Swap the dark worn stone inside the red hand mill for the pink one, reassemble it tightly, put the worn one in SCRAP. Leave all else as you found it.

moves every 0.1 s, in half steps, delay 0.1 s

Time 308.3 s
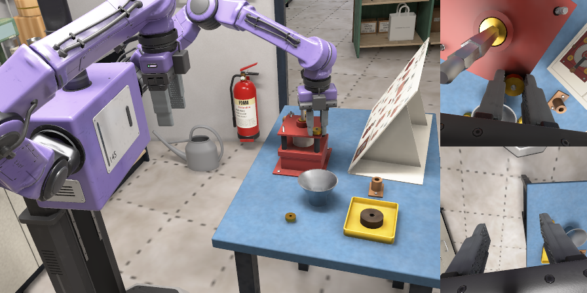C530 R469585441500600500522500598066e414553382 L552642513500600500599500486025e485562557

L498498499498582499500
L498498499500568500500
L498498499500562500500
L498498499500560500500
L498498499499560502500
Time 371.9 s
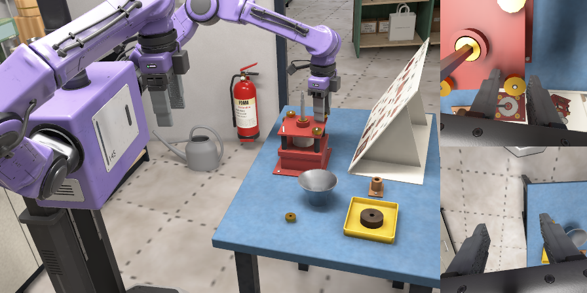C530 R469585441500600500522500597066e414553382 L560641534500600500546500589036e484560559

L500498500500364500500
L500500500500364500500
L500500500500364500500
L500500500500364500500
L500500500500364500500
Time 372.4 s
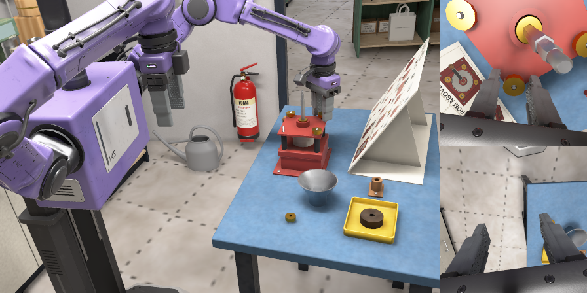C530 R469585441500600500522500597066e414553382 L560641534500600500447500585036e483558550

L500500500500364500500
L498500499500370500500
L498500499500408500500
L500500500500452500500
hold
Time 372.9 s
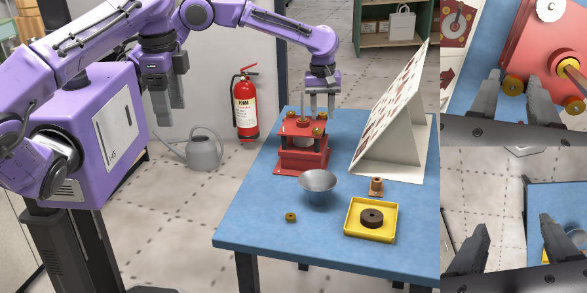C530 R469585441500600500522500597066e414553382 L560641534500600500401500512036e481557541

hold
hold
L498500499500548500464
L498500499500592500500
L500500500500628500500
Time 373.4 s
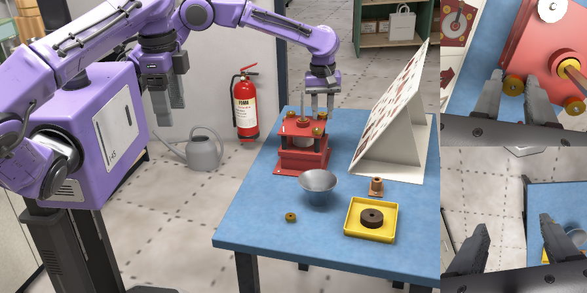C530 R469585441500600500522500597066e414553382 L560641534500600500403500522025e481558541

L499500502500636500500e508500549
L500500500500638500500
L500500500499638502500
L500500500499636502500
L501500498499636502500
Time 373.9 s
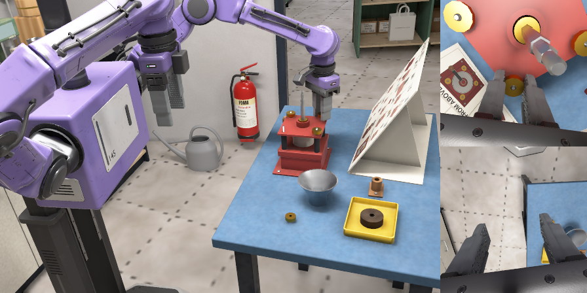C530 R469585441500600500522500598066e414553382 L560641534499600500468500595025e483558551

L501500498498636499500
L501500498498638499500
L501500498497638500500
L501500496499638502500
L501500496500636500500
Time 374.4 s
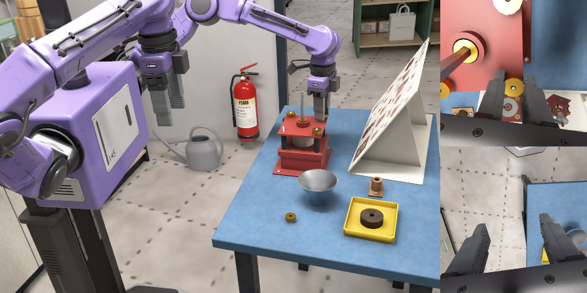C530 R469585441500600500522500598066e414553382 L560641535499600500565500576025e484560559

L501500496500636500500e507526541
L500498497500638500500
L500498497499638502500
L498498496499638502500
L498498496499636502500
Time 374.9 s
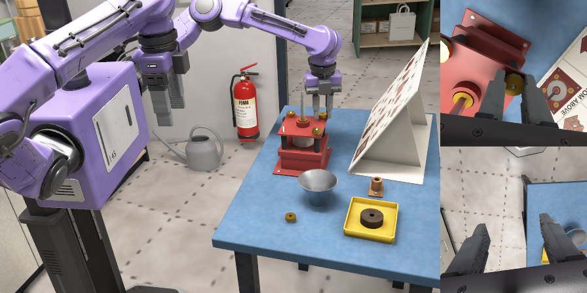C530 R469585441500600500522500597066e414553382 L560641534500600501599500483024e486566568

L498498496499636502500
L498498496499638502500
L497498497500638500500e508532531
L497498497500638500500
L497498497499636502500
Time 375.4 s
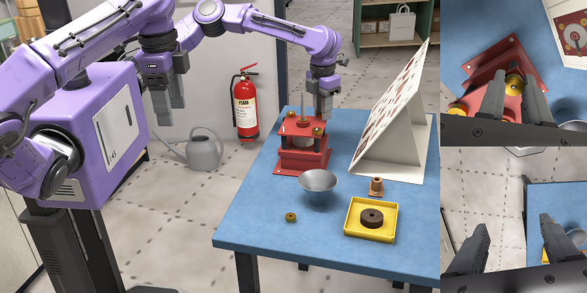C530 R469585441500600500522500597066e414553382 L560641534501600501536501407024e488571574

L497498497499638502500
L497498497500638500500
L498498499500630500500
L498498499500590500500
L498498499500546500500
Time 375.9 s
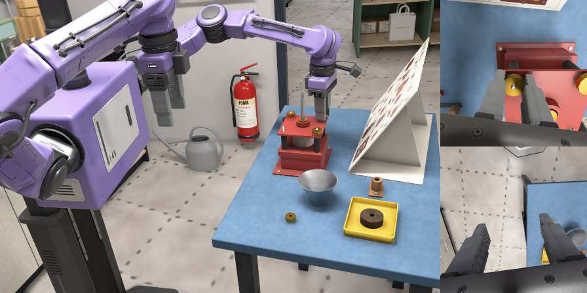C530 R469585441500600500522500597066e414553382 L560642534501600500440501420024e489577578

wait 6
L497496497
hold
hold
hold
L497496497499456502512e500496497
L497496497499408502500
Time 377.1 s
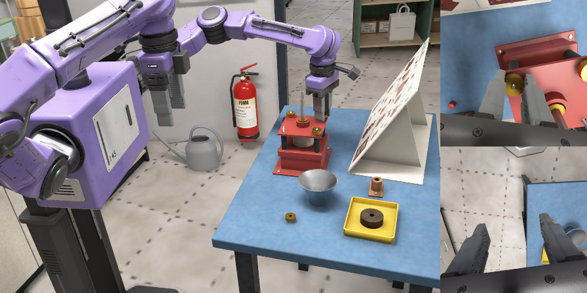C530 R469585441500600500522500598066e414553382 L560642534501600500432501427024e489578579

L497496497500372500500
L499500502500364500500
L500500500500364500500e495474482
L502500501500364500500
L500500500500362500500
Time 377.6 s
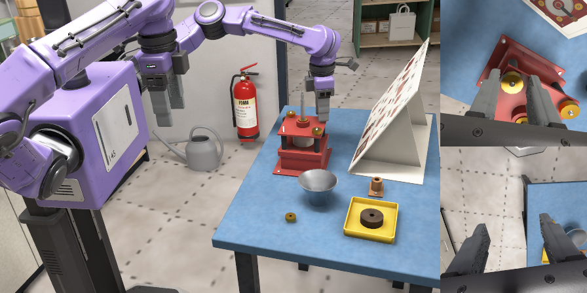C530 R469585441500600500522500597066e414553382 L560641534500600500508500400036e488573576

L499500502500362500500
L498500499500362500500
L500500500500364500500e494476473
L500498500500364500500
L499498502500364500500
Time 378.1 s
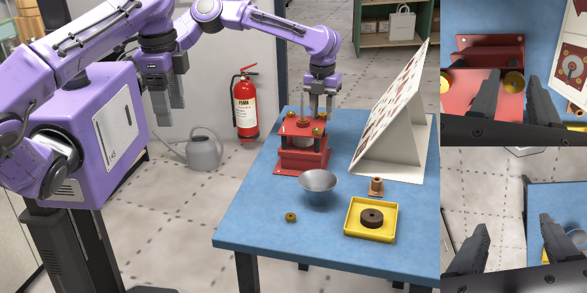C530 R469585441500600500522500597066e414553382 L560641534500600501590500456036e487567570

L500500500500362500500
L500500500500362500500
L500500500500362500500
L500498500500364500500e494482468
L500500500499364502500
